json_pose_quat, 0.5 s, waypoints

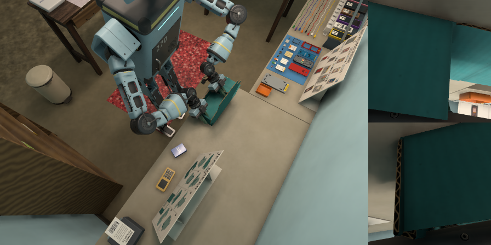R 431 -162 24, 65 -8 -75, 9 100 -3, 22. L 447 47 24, 69 -6 -72, 10 99 2, 3. Base. Camera 598 -638 1120, -23 33 -92, 86 52 -3
{"right": {"position": [0.431, -0.162, 0.024], "rotation": [0.350, 0.035, 0.936, -0.029], "gripper": 0.022}, "left": {"position": [0.447, 0.047, 0.024], "rotation": [0.375, 0.049, 0.926, -0.010], "gripper": 0.003}, "base": [0.000, 0.000, 0.000]}

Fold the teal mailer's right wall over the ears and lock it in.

{"right": {"position": [0.434, -0.162, 0.007], "rotation": [0.371, 0.033, 0.927, -0.044], "gripper": 0.014}, "left": {"position": [0.446, 0.049, 0.017], "rotation": [0.379, 0.052, 0.924, -0.004], "gripper": 0.000}}
